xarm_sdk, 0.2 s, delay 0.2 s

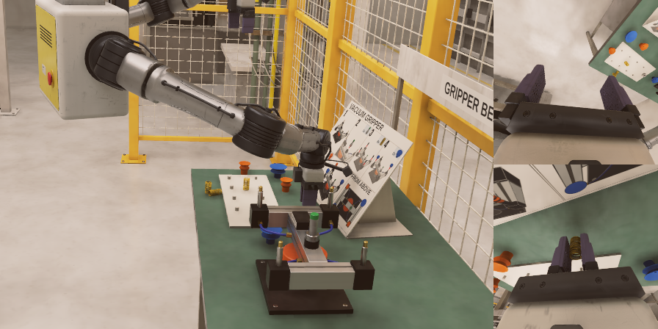R 547 -335 38, 0 0 -100, -34 -94 0, 19. L 596 246 429, 0 0 -100, 0 -100 0, 94. Camera -401 -1733 740, 44 83 -34, 89 -45 6
right.set_servo_cartesian([546.5, -334.5, 37.7, 179.9, 0.1, -20.0])
right.set_gripper_position(168)
left.set_servo_cartesian([596.0, 245.7, 428.8, -180.0, 0.0, 0.0])
left.set_gripper_position(850)

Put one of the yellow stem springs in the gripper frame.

right.set_servo_cartesian([524.0, -394.5, 103.1, 179.8, 0.2, -20.1])
right.set_gripper_position(0)
left.set_servo_cartesian([596.3, 244.9, 428.7, -180.0, 0.0, 0.1])
